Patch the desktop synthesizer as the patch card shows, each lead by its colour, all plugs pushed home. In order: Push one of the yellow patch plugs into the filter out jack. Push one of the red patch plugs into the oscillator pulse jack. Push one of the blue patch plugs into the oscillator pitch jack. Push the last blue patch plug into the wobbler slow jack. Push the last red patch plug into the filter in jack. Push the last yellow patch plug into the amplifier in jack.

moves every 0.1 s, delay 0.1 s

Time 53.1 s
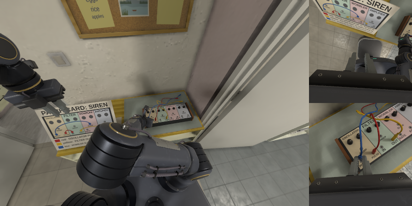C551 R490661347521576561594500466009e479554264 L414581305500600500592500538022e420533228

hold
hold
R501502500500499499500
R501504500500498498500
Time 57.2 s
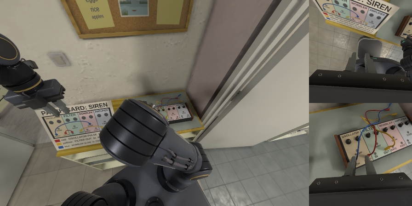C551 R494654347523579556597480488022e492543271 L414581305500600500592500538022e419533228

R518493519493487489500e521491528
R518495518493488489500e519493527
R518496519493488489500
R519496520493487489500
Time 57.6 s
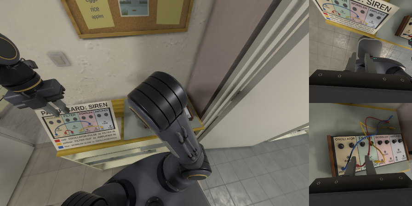C551 R500651354526581553593465508022e502538284 L414581305500600500592500538022e419533228

R518497519493487489500
R518497519493487489500
R518497519493487489500
R518498519493487489500
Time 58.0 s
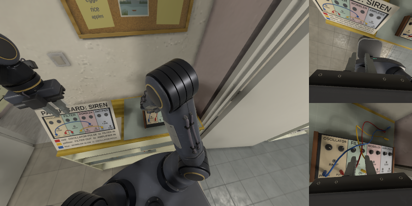C551 R509650365530582548581451533022e509537294 L414581305500600500592500538022e419533228

R518498519493488489500
R518498520493488489500
R518498520493487489500
R518499520493487489500
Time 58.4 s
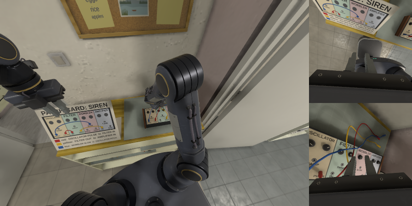C551 R517649373535582545563443553022e515539303 L414581305500600500592500538022e419533227

R518499520493487489500
R518499519493487489500
R518499519493487489500
R517500520493487489500
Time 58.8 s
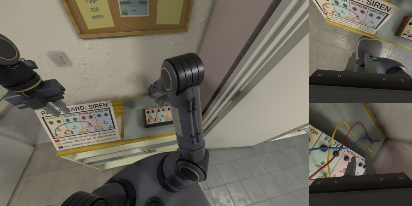C551 R525649383540580544541442570022e518541310 L414581305500600500592500538022e419533227

R517500520493488489500
R517500520493487489500
R517501519493487489500
R518501520493487489500
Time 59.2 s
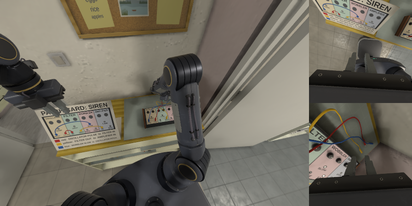C551 R532649392545578543516445582022e520544316 L414581305500600500592500538022e419533227

R517502520493487489500
R516502519493487489500
R517503520493487489500
R517505519493488489500
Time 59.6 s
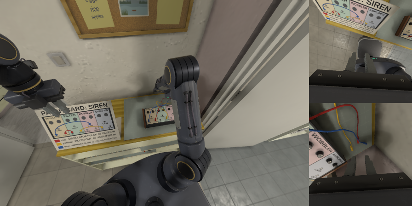C551 R540651401550575544490455589022e522548323 L414581305500600500592500538022e419533227

R516507518493487489500
R514508518493487490500
R514511517493487489500
R513514515493488489500
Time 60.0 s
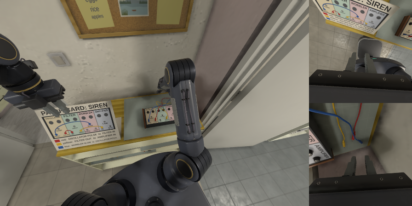C551 R546654410553571545466469589022e522554329 L414581305500600500592500538022e419533227

R512517514493487489500
R511518512493487489500
R510519511494488490500
R508519510494488490500
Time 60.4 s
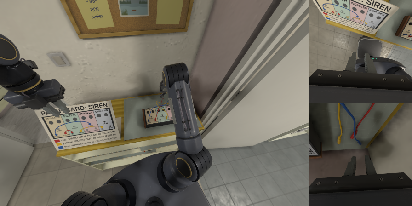C551 R552663416556567548445486583022e521562336 L414581305500600500592500538022e419533227

R507517507495490492500
R505513504496492494500
R504508502498495496500
hold
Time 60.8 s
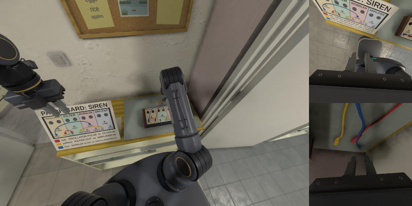C551 R554670419557565551433499575022e519569341 L414581305500600500592500538022e419533227

hold
hold
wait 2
R499498499
hold
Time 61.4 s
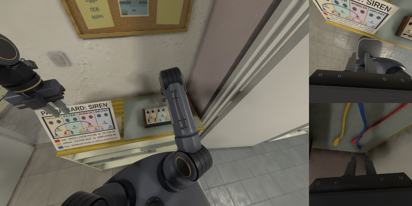C551 R554670419557564552433500574022e518570341 L414581305500600500592500538022e419533227

hold
hold
R507507504500499500500
R514514510500497500500
R516519512500497500500
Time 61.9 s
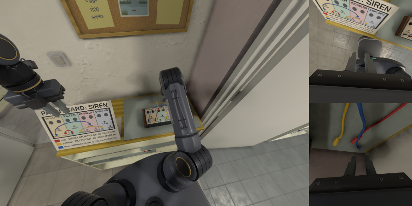C551 R555671420556564552432500574022e518571342 L414581305500600500592500538022e419533227

R515521511500497500500
R510517507
R505512504500499500500
R502506501
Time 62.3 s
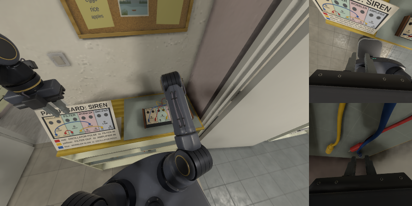C551 R561680425554564554430500571022e520579346 L414581305500600500592500538022e419533227

hold
hold
R500499499500500500478
hold
hold
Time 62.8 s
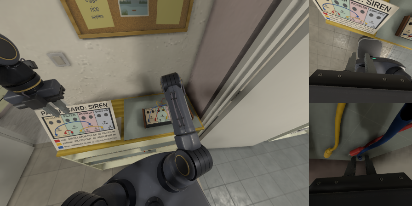C551 R562681425554564554429500571022e520581347 L414581305500600500592500538022e419533227

hold
hold
hold
R500497499500500501500
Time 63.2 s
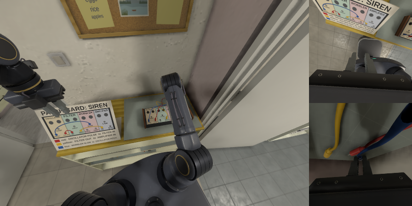C551 R562681425554564554429500571009e520581347 L414581305500600500592500538022e419533227

R499484498498500503500
R499469497495500505500
R500458494491501509500
R499452492489501512500
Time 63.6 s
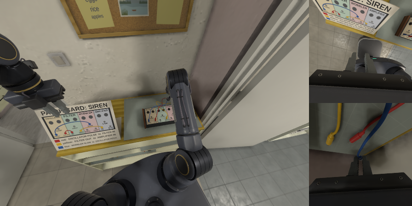C551 R561672425551570550430500571009e526574345 L414581305500600500592500538022e419533227

R498448491488500513500
R496447489487501514500
R494449486487501514500
R492449482487500514500
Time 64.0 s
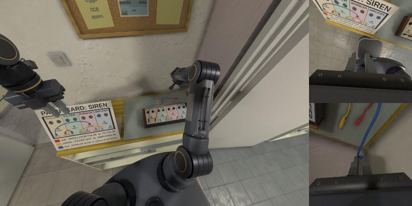C551 R560650421535587535431499572009e547559335 L414581305500600500592500538022e419533227

R489456473487501514500
R487463465487501514500
R484473458487501514500
R481481452487501514500
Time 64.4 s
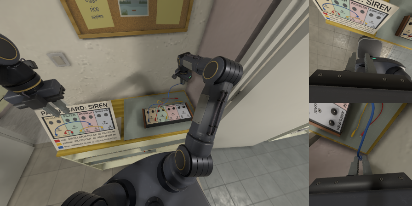C551 R555632408516597518431498573009e557551325 L414581305500600500592500538022e419533227

R480490449487501513500
R480496448486501513500
R480502448486501514500
R480507448486502514500
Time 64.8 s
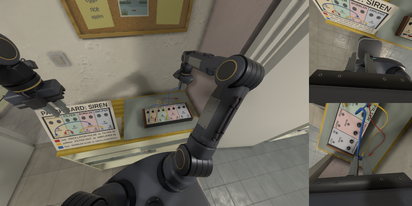C551 R546628387495600498432498574009e561545315 L414581305500600500592500538022e419533227

R482516450486502514500
R483525455486501514500
R489537471487501513500
R495547486488501513500
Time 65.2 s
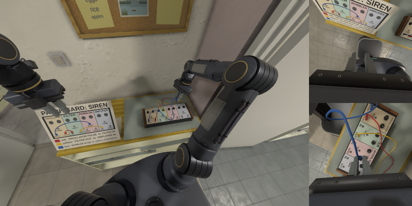C551 R539635368477595481434499575009e565544311 L414581305500600500592500538022e419533228

R498550494488501513500
R499546497489501511500
R500536498493501507500
R500525498497500504500
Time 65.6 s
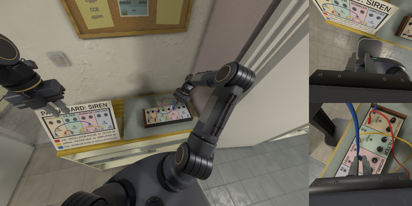C551 R537658365458583464435500576009e569556325 L414581305500600500592500538022e419533227

R500511498
hold
hold
hold
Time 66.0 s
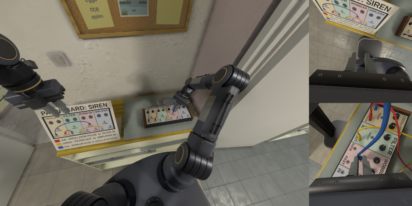C551 R537662364456582463435500576009e571561329 L414581305500600500592500538022e419533227

hold
hold
hold
hold
R499502499
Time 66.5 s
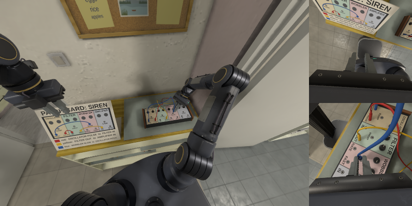C551 R537662365457582463435500576009e571561329 L414581305500600500592500538022e419533227

R499505499
R500506499
R500505499
R500505499
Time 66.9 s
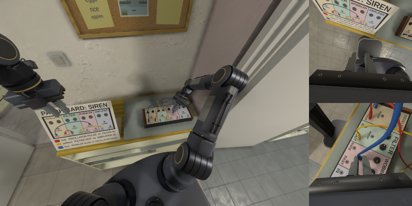C551 R537664365456582463435500576009e571562330 L414581305500600500592500538022e419533227

R500505499
hold
hold
R500503499
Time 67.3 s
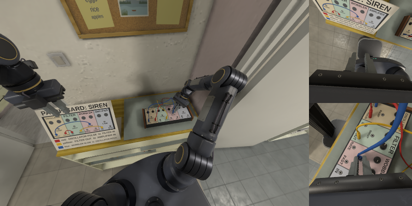C551 R537666365456582463435500576009e571563331 L414581305500600500592500538022e419533227

R500506499
R500509499500501499500
R500510498
R500511498501500498500
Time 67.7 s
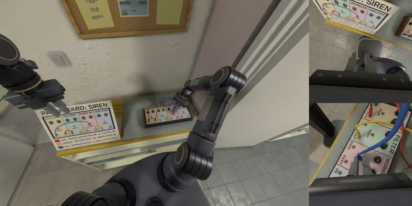C551 R537667365456582462435500576009e571564332 L414581305500600500592500538022e419533228

R501514498
R501516498
R501517498501500498500
R501516498502500497500
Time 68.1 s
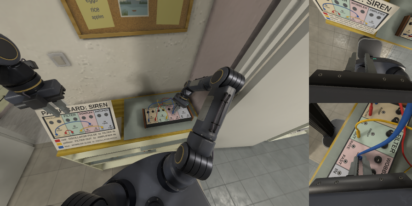C551 R537668365456582462435500576009e572565333 L414581305500600500592500538022e419533228

R501514498
R501511498501500498500
R500506498
R500503499501500499500
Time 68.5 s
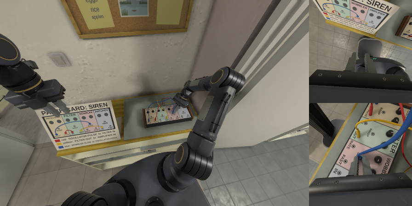C551 R537668365456582462435500576009e572565333 L414581305500600500592500538022e419533228

R500502499
hold
hold
hold
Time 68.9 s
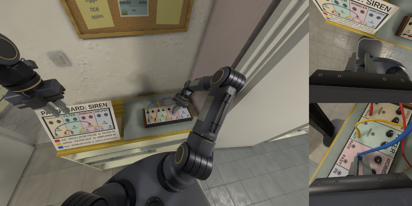C551 R537668365456582463435500576009e571565332 L414581305500600500592500538022e419533228

hold
hold
hold
hold
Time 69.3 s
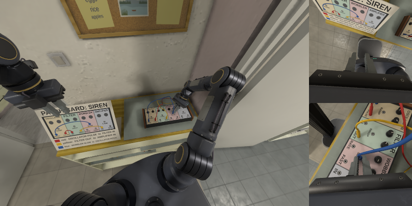C551 R537668365456582463435500576009e571565332 L414581305500600500592500538022e419533228

hold
hold
hold
hold
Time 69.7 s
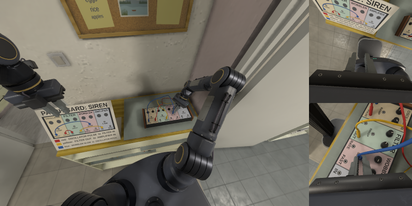C551 R537668365456582463435500576009e571565332 L414581305500600500592500538022e419533228

hold
hold
hold
hold
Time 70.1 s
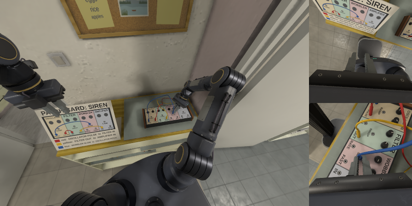C551 R537668365457582463435500576009e571565332 L414581305500600500592500538022e419533228

hold
R500502499500501500513
hold
hold
hold
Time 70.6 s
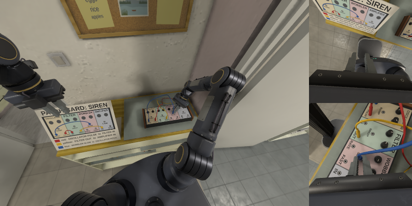C551 R537668365456582463435500576018e572565332 L414581305500600500592500538022e419533228

R501497499
R505487504501500499500
R510477510501500497500
R511472513502503492500
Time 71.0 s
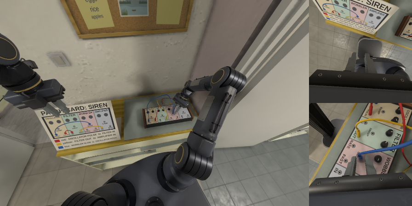C551 R538666366457582463435500576022e572564331 L414581305500600500592500538022e419533227

R509471513505506487500
R504472513506506485500
R502475513505506484500
R501479518506507483500
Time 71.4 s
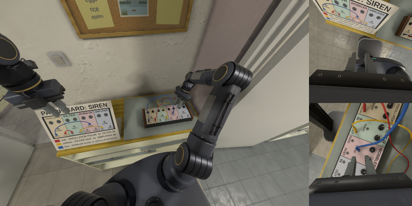C551 R541654372469590471441506581022e567555326 L414581305500600500592500538022e419533227

R499484522506507483500
R498488526506507484500
R499492527506507484500
R499495527506506484500
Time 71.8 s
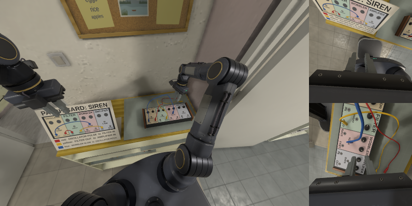C551 R541647382490598481453512587022e559552325 L414581305500600500592500538022e419533227

R498497527506506484500
R498499527506507484500
R499500527506507483500
R499503527505507484500
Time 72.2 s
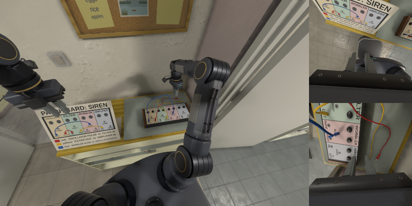C551 R541646394513599490465514593022e549554331 L414581305500600500592500538022e419533227

R498505527506507484500
R499509524506506484500
R499513521506506484500
R499518518506506483500
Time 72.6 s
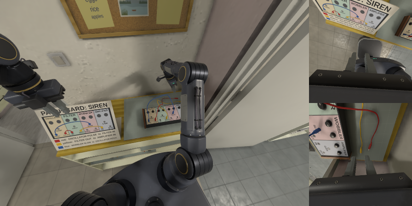C551 R540648406537593495479513597022e537563339 L414581305500600500592500538022e419533227

R499522514506506483500
R501525510506507484500
R503525507506507484500
R504525505506506484500
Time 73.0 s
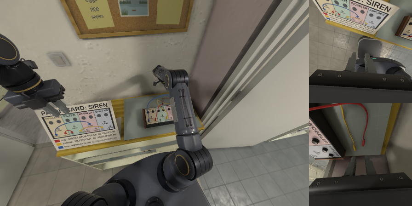C551 R540658413558581498492509599022e524576346 L414581305500600500592500538022e419533227

R505524503505506485500
R506519501504505488500
R505514500503503492500
R503506499502501496500
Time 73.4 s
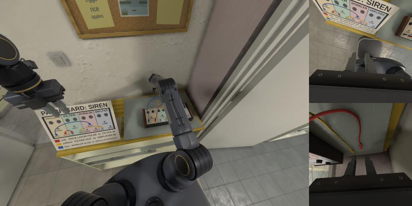C551 R542668415574567497502502600022e515591349 L414581305500600500592500538022e419533227

R501502498
hold
hold
hold
R510506499500501500500
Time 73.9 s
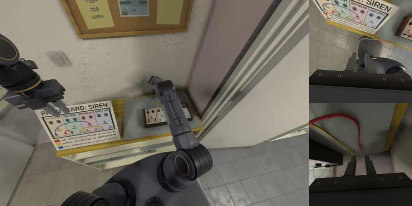C551 R543670415577564497503500600022e514594350 L414581305500600500592500538022e419533227

R519513499
R522518500500501500500
R520520499500502500500
R513517499
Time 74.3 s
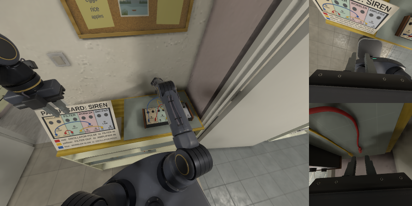C551 R549675415577564496505500600022e517597351 L414581305500600500592500538022e419533227

R507512499
R503506499
hold
R500499499
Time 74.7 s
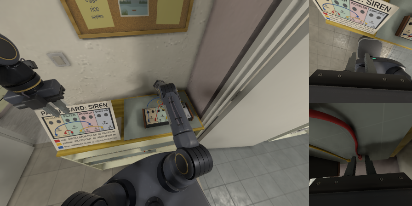C551 R553681415577564495506500600022e518601353 L414581305500600500592500538022e419533227

hold
R500499499500500501478
hold
hold
hold
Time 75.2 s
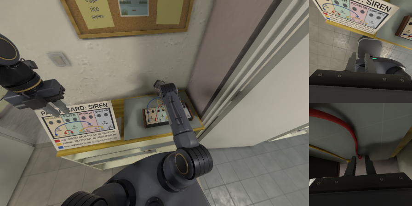C551 R553681415576565495506500600022e519601353 L414581305500600500592500538022e419533227

hold
hold
R500497499501500500500
R500486497502501503500
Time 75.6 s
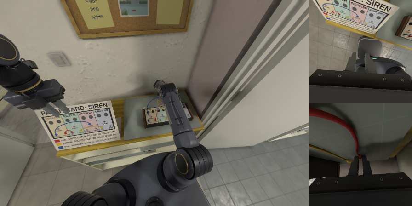C551 R553681415576565495506500600009e519601353 L414581305500600500592500538022e419533227

R501472495503503506500
R501462490505505510500
R501460485507506513500
R501459479507506515500
